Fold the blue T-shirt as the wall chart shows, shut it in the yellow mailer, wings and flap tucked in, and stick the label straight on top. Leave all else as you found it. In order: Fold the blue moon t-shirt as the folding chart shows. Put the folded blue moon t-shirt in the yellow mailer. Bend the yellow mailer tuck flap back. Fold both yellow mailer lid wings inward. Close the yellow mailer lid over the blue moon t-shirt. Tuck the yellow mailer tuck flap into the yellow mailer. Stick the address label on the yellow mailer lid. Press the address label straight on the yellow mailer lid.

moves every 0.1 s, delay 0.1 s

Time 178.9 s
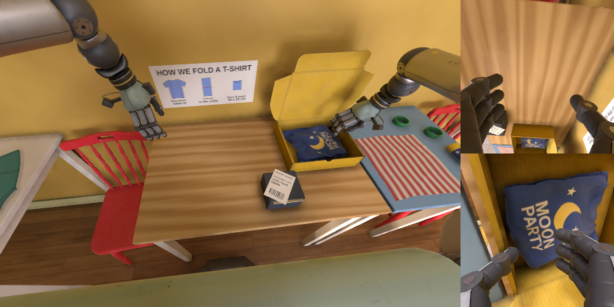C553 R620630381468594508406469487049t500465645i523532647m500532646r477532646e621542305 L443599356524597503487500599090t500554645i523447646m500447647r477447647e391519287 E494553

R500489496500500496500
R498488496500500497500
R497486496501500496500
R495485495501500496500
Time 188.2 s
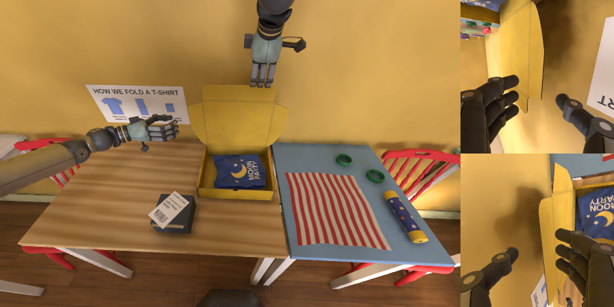C546 R526556392502587549495549413049t500465645i523532647m500532646r477532646e569494295 L445600386584505553447498585049t500534645i523467646m500467647r477467646e371568273 E502546

R497502503501498500500 L499499501501498496500
R499501502 L500498501501499497500
hold
hold
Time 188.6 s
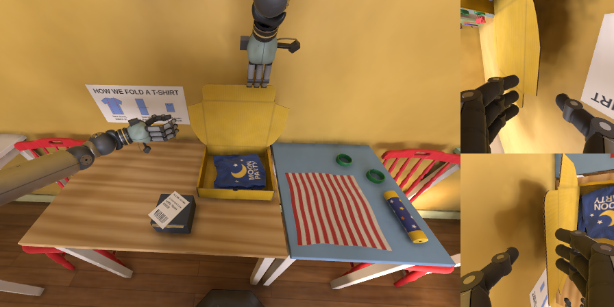C546 R524557394501587550497550413049t500465645i523532647m500532646r477532646e568495297 L444600387583500555445500583049t500534645i523467646m500467647r477467646e371570273 E502546

hold
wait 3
R503500498
R504500498
hold
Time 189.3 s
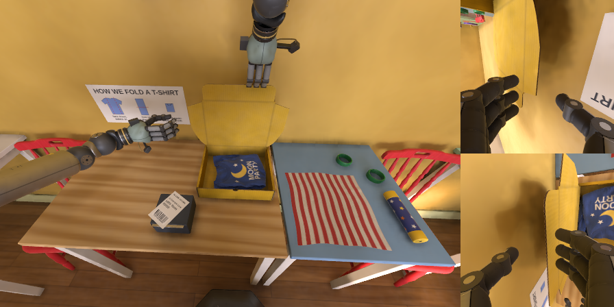C546 R524558394501587550497550413049t500465645i523532647m500532646r477532646e569494296 L444600387583500555445500583049t500534645i523467646m500467647r477467646e371570273 E502546

hold
hold
R501502499t500503500i500496500m500497500r500497500
R501506499t500507500i500493500m500494500r500494500
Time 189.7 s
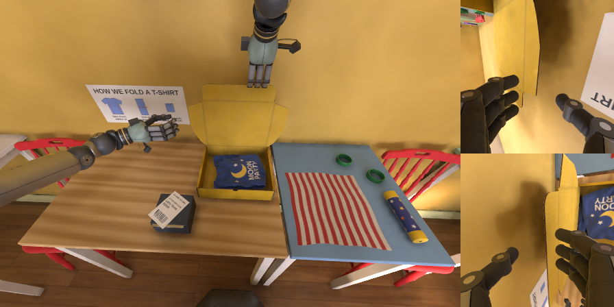C546 R524558394501587550497550413049t500465645i523532647m500532646r477532646e569494296 L444600387583500555445500583049t500534645i523467646m500467647r477467646e371570273 E502546

R501511499t500510500i500495500m500490500r500490500
R501514499t500505500i500495500m500496500r500496500
R501516499t500505500i500495500m500496500r500496500
R501516499i500498499m500499500r500499500
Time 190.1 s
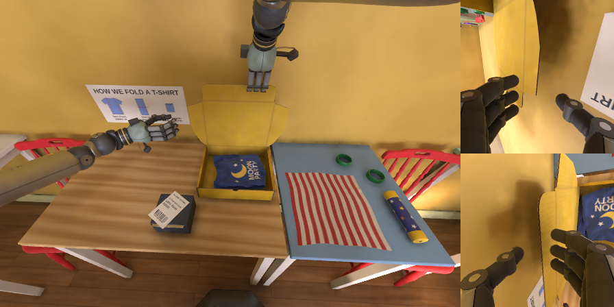C546 R524563394501587550497550413035t500473645i523526647m500525646r477525646e570496298 L444600387583500555445500583049t500534645i523467646m500467647r477467646e371570273 E502546

R501516499t500512497i500494499m500494499r500494499
R502515499t500502500i500498500m500498500r500498500
R502512499t500506499i500497500m500497500r500497500
R501508499t500497502i500500501m500500501r500500501
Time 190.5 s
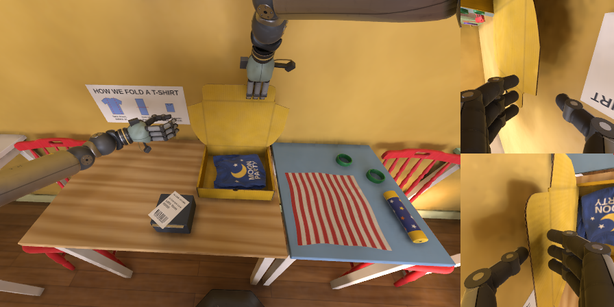C546 R525570394501587550497550413025t500479644i523522646m500522646r477522646e572499300 L444600387583500555445500583049t500534645i523467646m500467647r477467646e371570273 E502546

Rt500498501
Rt500497501
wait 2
Rt500504500i500496500m500496500r500496500
Rt500505500i500494500m500495500r500495500
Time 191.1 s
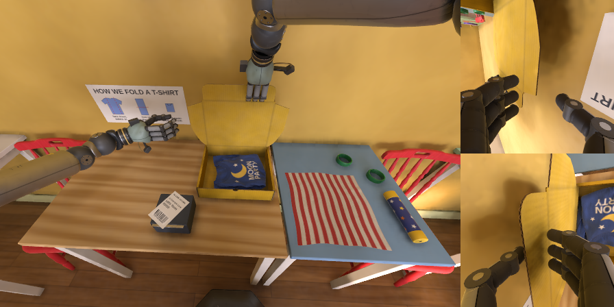C546 R524572395501587550497550413027t500477645i523522647m500522647r477522647e572500300 L444600387583500555445500583049t500534645i523467646m500467647r477467646e371570273 E502546

Rt500505500m500495500r500495500
Rt500505500i500494500m500495500r500495500
Rt500505500i500494500m500495500r500495500
Rt500505500i500494500m500495500r500495500
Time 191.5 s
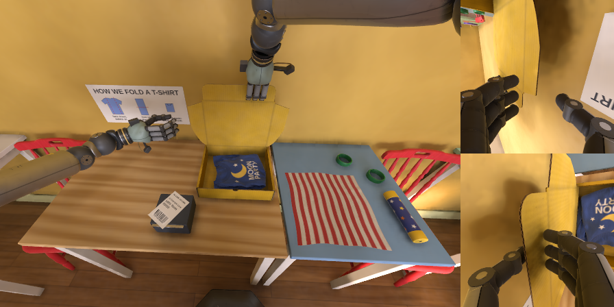C546 R524572395501587550497550413016t500482645i523515647m500516647r477516647e572500300 L444600387583500555445500583049t500534645i523467646m500467647r477467646e371570273 E502546

Rt500505500i500494500m500494500r500494500
Rt500505500i500494500m500494500r500494500
Rt500505500i500494500m500494500r500494500
Rt500499500i500499499m500494500r500494500
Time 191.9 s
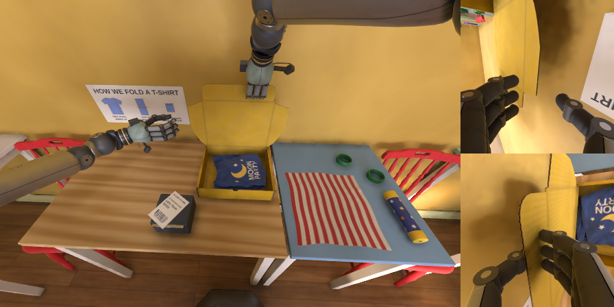C546 R524572395501587550497550413007t500486645i523510648m500511647r477511647e572500300 L444600387583500555445500583049t500534645i523467646m500467647r477467646e371570273 E502546

Rt500503499i500497498m500498499r500498499
Rt500507497i500495497m500498498r500498498
Rt500511495i500495498m500497497r500497497
Rm500496498
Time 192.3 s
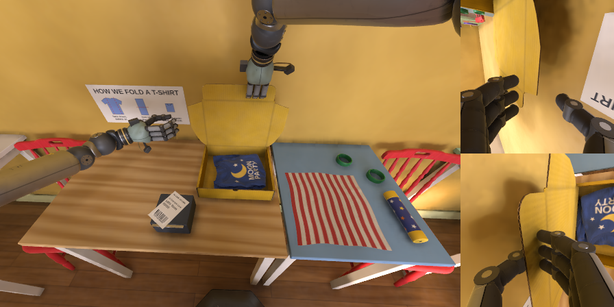C546 R524572395501587550497550413004t500487645i523508647m500509647r477509647e572500300 L444600387583500555445500583049t500534645i523467646m500467647r477467646e371570273 E502546

Rr500496498
Rt500508497i500495498
Rm500495498
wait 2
R501499498503500500500
R501499496505500499500
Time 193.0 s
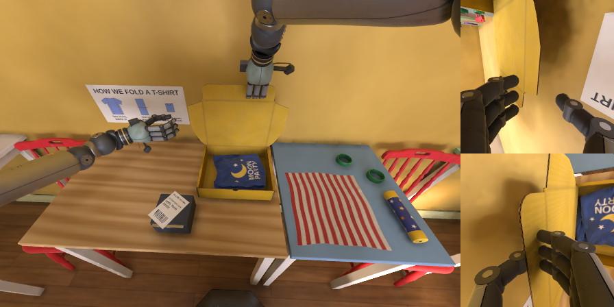C546 R524572395501587549497549413002t500489644i523508647m500509646r477509646e572500301 L444600387583500555445500583049t500534645i523467646m500467647r477467646e371570273 E502546

R501500494507500499500
R501501493509500500500
R501502492512500500500
R501503491515500499500e512496494
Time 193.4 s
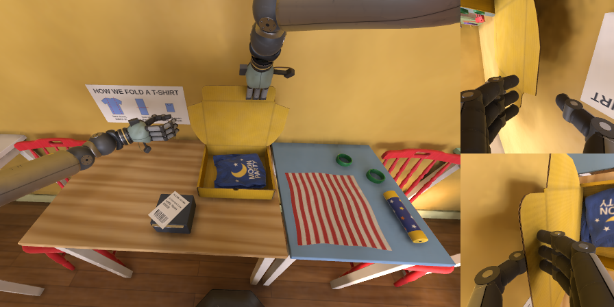C546 R524572393502582557498557418002t500489644i523508647m500509646r477509646e576499299 L444600387583500555445500583049t500534645i523467646m500467647r477467646e371570273 E502546

R501504490517500499500e510496495
R501506489517500500500e507499497
R501508490517500500500
R501509491517500499500
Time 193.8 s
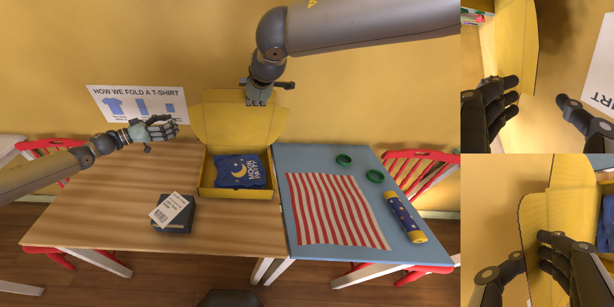C546 R524573389502564577498577436004t500487645i523508646m500508646r477508646e581497297 L444600387583500555445500583049t500534645i523467646m500467647r477467646e371570274 E502546

R502512492517500499500
R502513493517500499500i500497499m500497499
R502514494516501499500e490515514
R502515495514501499500i500499500m500499500r500499500e492522518
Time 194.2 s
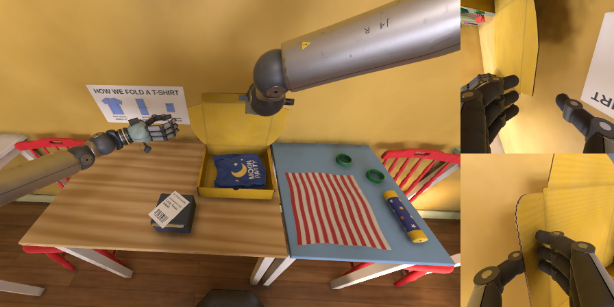C546 R524575387502545589499589455002t500487645i523506645m500507645r477507645e579498298 L444600387583500555445500583049t500534645i523467646m500467647r477467646e371570274 E502546

R502516496513500499500e489522518
R502515496512500499500
R502514497511501499500
R502514498510501500500
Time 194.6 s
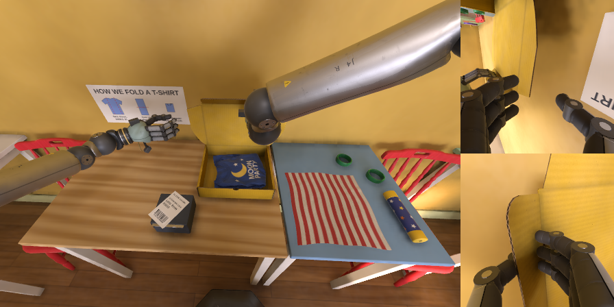C546 R524579385502526596499596474002t500487645i523506646m500506645r477506645e575505304 L444600387583500555445500583049t500534645i523467646m500467647r477467646e371570274 E502546

R503512499509500500500
R503511500507500499500
R502510500505501499500
R502509500503501500500
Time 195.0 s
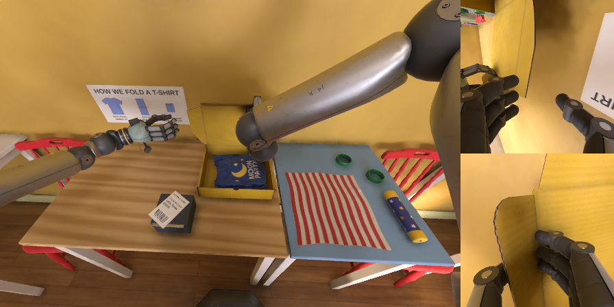C546 R524582384502513599500599487002t500486645i523506645m500506645r477506645e570512309 L444600387583500555445500583049t500534645i523467646m500467647r477467646e372570274 E502546

Rt500511495i500501501
Rt500512495
hold
Rr500500501
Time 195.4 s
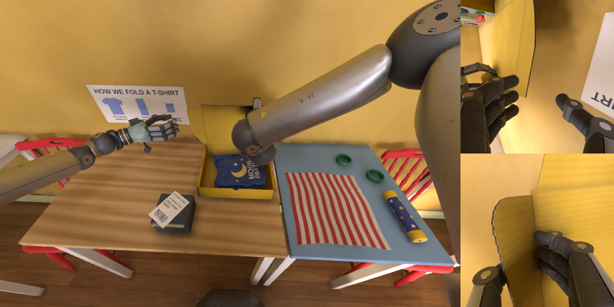C546 R524582385502510599499599490002t500486645i523505645m500505645r477506645e568515311 L444600387583500555445500583049t500534645i523467646m500467647r477467646e372570274 E502546

Rt500509496
R502504500t500503499i500501500r500501500
R502502499498500500500t500499500r500501500
R502497499496500500500m500501500
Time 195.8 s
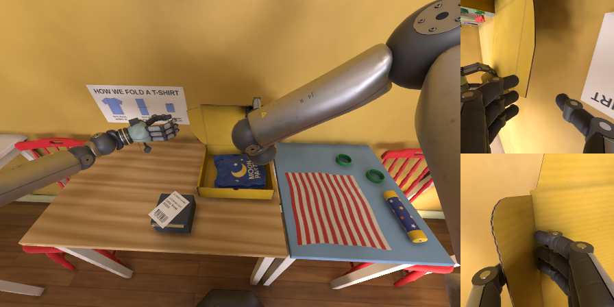C546 R524582384502511599499599489004t500484645i523505645m500505645r477505645e568515310 L444600387583500555445500583049t500534645i523467646m500467647r477467646e372570274 E502546

R502493498495500500500i500501500r500502500
R502489497494501500500t500501499i500502500m500502500r500502500
R501488495493500500500t500499499i500503500m500503500r500504500
R500488495492499500500t500495499i500510500m500510500r500509500e513482488
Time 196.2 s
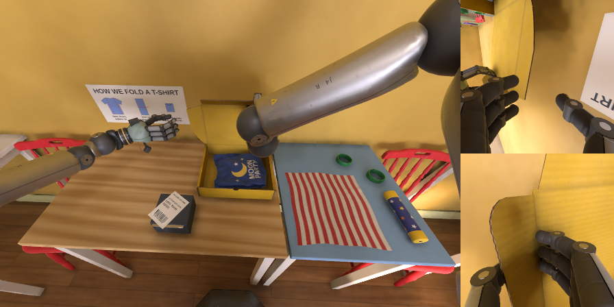C546 R524580383503520598499598480009t500482646i523507645m500508646r477508645e572509306 L444600387583500555445500583049t500534645i523467646m500467647r477467646e371570273 E502546

R500488496490500500500t500491499i500516501m500515500r500514501e513483487
R500490497489500500500t500487499i500521500m500519500r500515501e515487489
R500491497489499501500t500488499i500513501m500511501e515491490
R501493498491500501500t500494500i500505501m500505501
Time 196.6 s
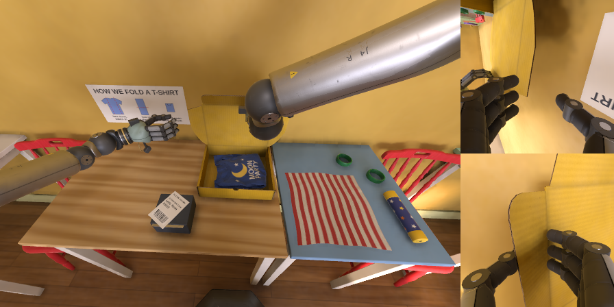C546 R524576382503535594499594465034t500473645i523525646m500524646r477522646e578502301 L444600387583500555445500583049t500534645i523467646m500467647r477467646e371570273 E502546

R501495498493500500500t500499500i500499500
Rt500502500i500498500m500499500
hold
Rt500502500
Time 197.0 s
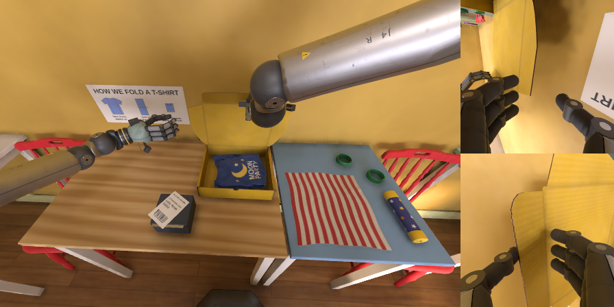C546 R524574382502542591499591458038t500470645i523526646m500526646r477525646e581500299 L444600387583500555445500583049t500534645i523467646m500467647r477467646e371570273 E502546

Rt500502500
Rt500500501i500499500m500499500r500499500
R501498501499500500500t500499500i500495500m500495500r500496500
R501497504498500500500
R502495507497500501500i500495500m500495500r500496500
R502495508495500501500i500495500m500495500r500496500
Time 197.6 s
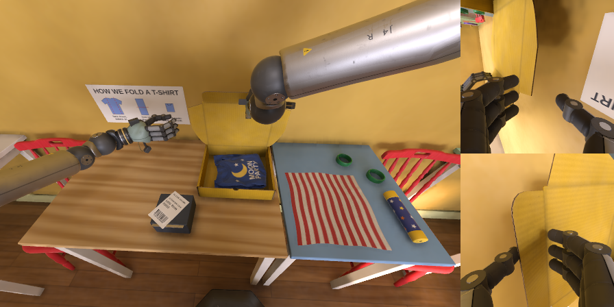C546 R524574384503544590499590456035t500469645i523522646m500522646r477522646e582500299 L444600387583500555445500583049t500534645i523467646m500467647r477467646e371570273 E502546

R502495506494500500500i500495500m500495500r500496500
R501494503494500500500i500495500m500495500r500496500
R500495501495500501500i500495500m500495500r500496500
R500496500496499501500i500495500m500495500r500496500
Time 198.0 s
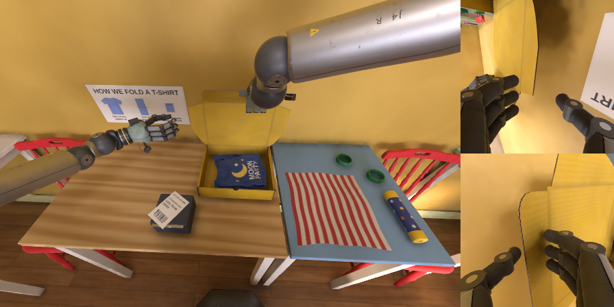C546 R524572386502553585499585447029t500469645i523516646m500516646r477517646e584499298 L444600387583500555445500583049t500534645i523467646m500467647r477467646e371570273 E502546

Ri500495500m500495500r500496500
R502499499499500500500i500495500m500495500r500496500
Ri500495500m500495500r500496500
Ri500495500m500495500r500496500
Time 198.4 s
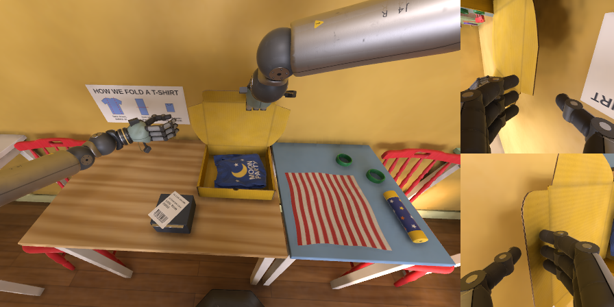C546 R524572387502555584499584445024t500469645i523510647m500510647r477513646e584499297 L444600387583500555445500583049t500534645i523467646m500467647r477467646e371570273 E502546

Ri500495500m500495500r500496500
Ri500495500m500495500r500496500
Rr500495500
Rr500495500
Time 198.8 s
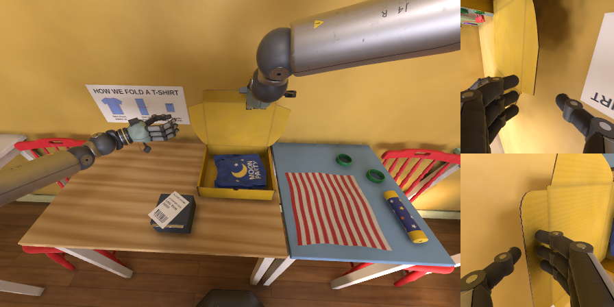C546 R524572387502555584499584445019t500469645i523506647m500506647r477509646e584499297 L444600387583500555445500583049t500534645i523467646m500467647r477467646e371570273 E502546

Rm500499500r500498500
Rt500504499i500498499m500498499r500499499
Rt500501500i500499500m500499500r500499500
Rt500504500r500498500
Rt500504500
hold
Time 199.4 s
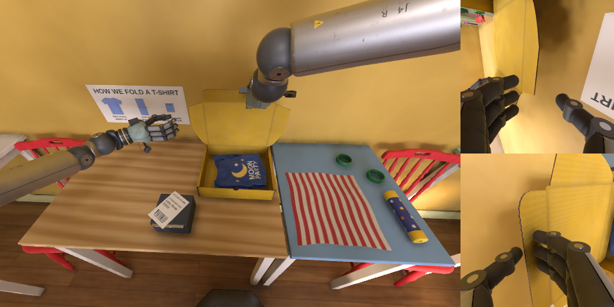C546 R524572387502555584499584445014t500471644i523504647m500504647r477505646e584499297 L444600387583500555445500583049t500534645i523467646m500467647r477467646e371570273 E502546

Rt500504500
Rt500504500m500501500
hold
Rt500504500
Rt500504500
hold
R501499499t500501500i500499500m500499500
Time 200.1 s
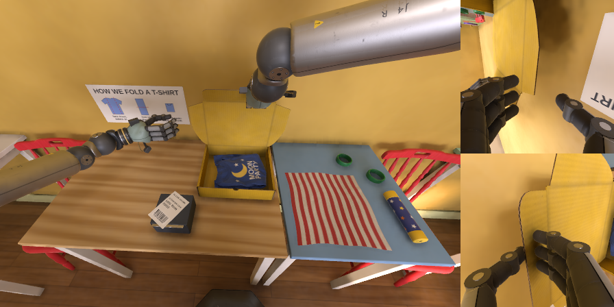C546 R524572387502555584499584445008t500479645i523504647m500504647r477504646e584499297 L444600387583500555445500583049t500534645i523467646m500467647r477467646e371570273 E502546

R501500501498500500500t500505498i500496498m500496498r500497498
R501501503496500500500t500510496i500493497m500494497r500495497
R501501504494500500500t500510496r500495498
R501501504494500501500
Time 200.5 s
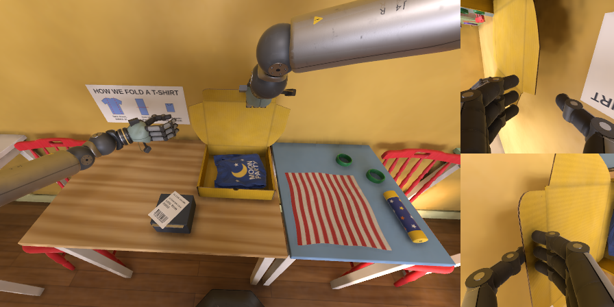C546 R524572388502558581499581442004t500481644i523502646m500502645r477502645e584500298 L444600387583500555445500583049t500534645i523467646m500467647r477467646e371570274 E502546

Rt500509497m500496499
Rr500497499
Rt500508498
hold
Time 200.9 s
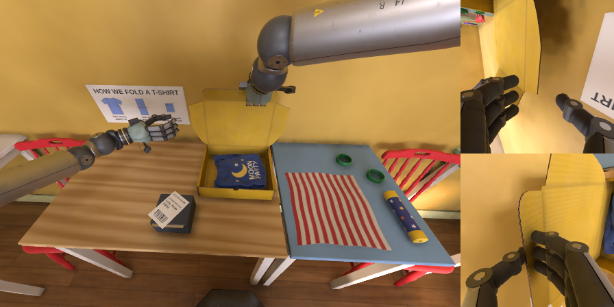C546 R524572389502562579498579438002t500481644i523501646m500501646r477501645e584500298 L444600387583500555445500583049t500534645i523467646m500467647r477467646e371570274 E502546

Rt500509497i500495498r500496499
Rt500511496m500495498r500496498
Ri500494498r500495498
Rt500512496
hold
Rm500495498
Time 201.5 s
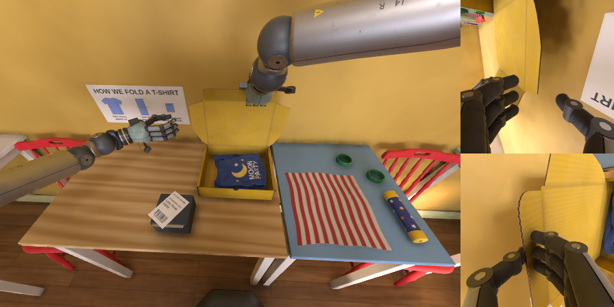C546 R524572389502562579498579438001t500482644i523501646m500501646r477500645e584500298 L444600387583500555445500583049t500534645i523467646m500467647r477467646e371570274 E502546

hold
hold
R501501498502500500500
R501501497505500499500
R501503494508500499500
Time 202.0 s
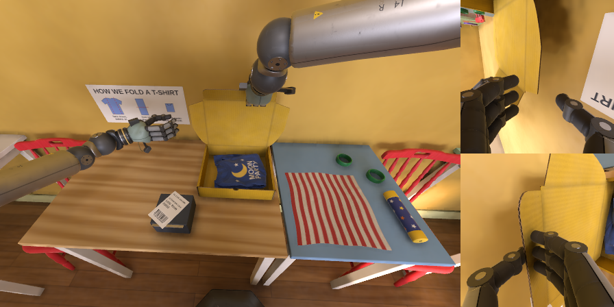C546 R524572388502560580498580440001t500482644i523501646m500500646r477500645e584500298 L444600387583500555445500583049t500534645i523467646m500467647r477467646e371570274 E502546

R501506493510500500500
R501508492512500500500e494503504
R501509492513500499500
R501510493514500499500
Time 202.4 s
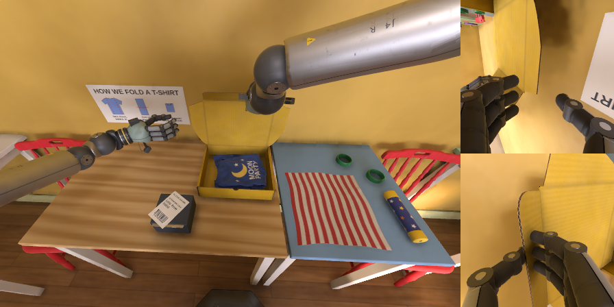C546 R524574386502546589499589454001t500482644i523500646m500500646r477500645e583500299 L444600387583500555445500583049t500534645i523467646m500467647r477467646e371570274 E502546

R502512494513500499500
R502513494512500499500
R502512495511501500500
R502510497509500500500t500513495m500497499
